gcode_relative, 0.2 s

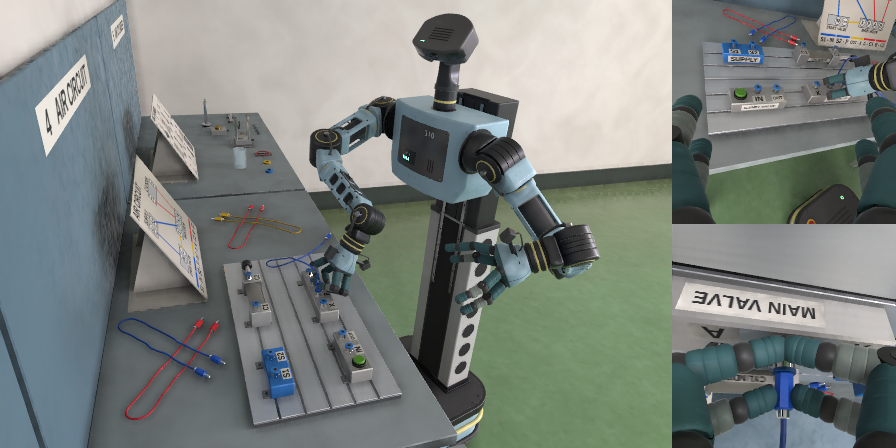R 501 117 871, 56 -5 -83, 5 100 -2, 0, tips 19 -4 107, 19 5 106, -19 11 105, -19 -11 105. L 372 433 1058, 68 -59 -43, -52 -81 28, 112, tips 19 66 131, 19 -66 131, -19 -66 131, -19 66 131. Base. Camera 1039 996 1586, -49 -75 -45, -85 53 4

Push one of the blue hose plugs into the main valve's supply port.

T1 G91 G1 X-0.3 Y-0.1 Z6.9
T2 G91 G1 X1.0 Y0.3 Z-0.5
